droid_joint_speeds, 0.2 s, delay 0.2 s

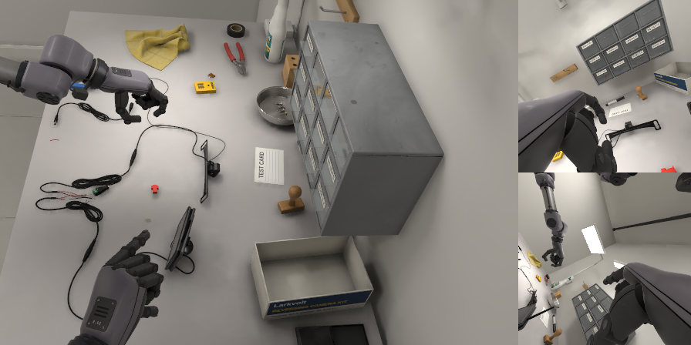R joints -16 15 110 107 -57 -113, 394 -93 265, 60 63 -49, -4 63 77, 72, tips 15 -12 123, 26 105 125, 5 44 75, -11 40 66, -27 38 59. L joints -30 21 107 -4 -21 39, 375 370 168, 35 -11 -93, -92 -23 -32, 15, tips 16 -25 108, 23 -68 109, 5 -44 74, -11 -40 66, -27 -38 60. Torso joints 615. Base. Camera 420 -500 934, 18 67 -72, 98 -12 14

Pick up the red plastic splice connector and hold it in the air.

[0.00, 0.00, 0.00, 0.00, 0.00, 0.00, 0.33, 0.000, 0.029, 0.005, -0.005, -0.027, 0.006, 0.000, 0.000, 0.000, 0.000, 0.000, 0.000, 0.000, 0.000, 0.000, 0.30, -0.33, -0.36, -0.10, -0.26, -0.34, 0.84, 0.000, 0.000, 0.000, 0.000, 0.000, 0.000, 0.000, 0.000, 0.000, 0.000, 0.000, 0.000, 0.000, 0.000, 0.000, 0.000, 0.000, 0.000, 0.00]
